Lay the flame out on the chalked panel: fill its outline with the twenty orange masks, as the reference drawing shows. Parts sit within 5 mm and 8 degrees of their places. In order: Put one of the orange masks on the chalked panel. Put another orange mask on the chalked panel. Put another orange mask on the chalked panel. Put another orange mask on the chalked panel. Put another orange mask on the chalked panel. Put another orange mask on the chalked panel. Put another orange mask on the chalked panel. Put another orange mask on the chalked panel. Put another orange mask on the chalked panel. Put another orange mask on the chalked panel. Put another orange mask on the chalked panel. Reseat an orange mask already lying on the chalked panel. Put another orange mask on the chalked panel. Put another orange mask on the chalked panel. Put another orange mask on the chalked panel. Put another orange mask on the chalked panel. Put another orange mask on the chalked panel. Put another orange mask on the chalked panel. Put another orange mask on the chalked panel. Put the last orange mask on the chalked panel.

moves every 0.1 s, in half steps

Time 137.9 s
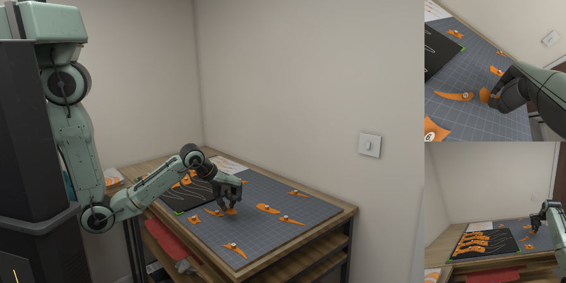C517 R503640495503600501590497543002t519540649i521570650m508552581r487549573e402619455

R464496607
R464498609
R463500612
R463500612502502501500
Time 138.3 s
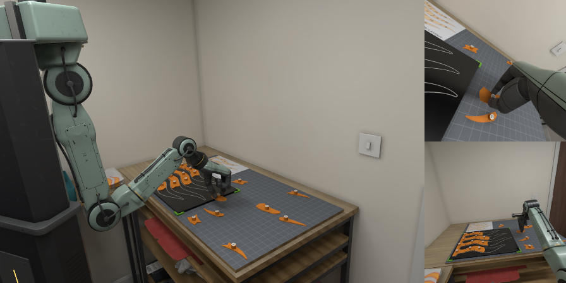C517 R495640519503600501590497543002t519540649i521570650m508552581r487549573e404619458

R463500612
R463500614
R461500614502500500500
R461500612
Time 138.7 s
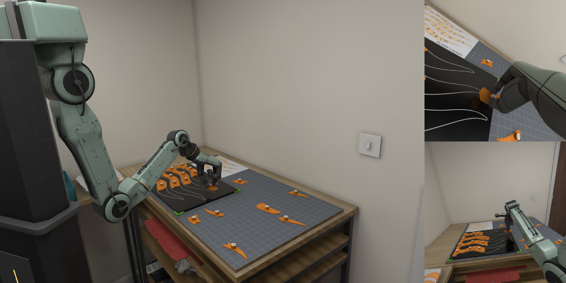C517 R486640545503600501591497541002t519540649i521570650m508552581r487549573e409618467

R463500612
R463500612500502502500
R463504612
R462508610
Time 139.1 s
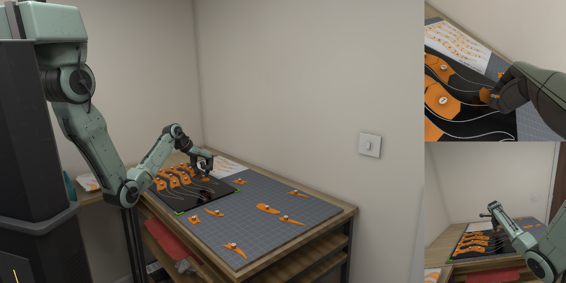C517 R478640570502600500592498540002t519540648i521570650m508552581r487549573e413614482

R467516594502500500500
R474522574
R484526547
R493526522502500500500
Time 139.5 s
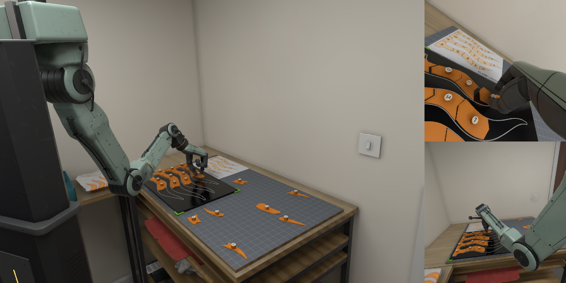C517 R472645587502600500592498540002t519540648i521570650m508552581r487549573e414610493

R499522506
R500514500
R500510500
R500508500
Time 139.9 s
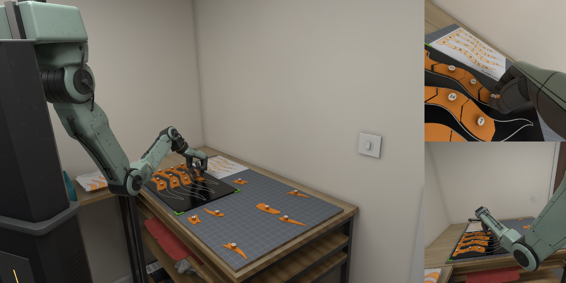C517 R472649588502600501592497540002t519540649i521570650m508552581r487549573e413611493

Rt502505499i501495499r500501499
hold
hold
hold
R500502502500504500500
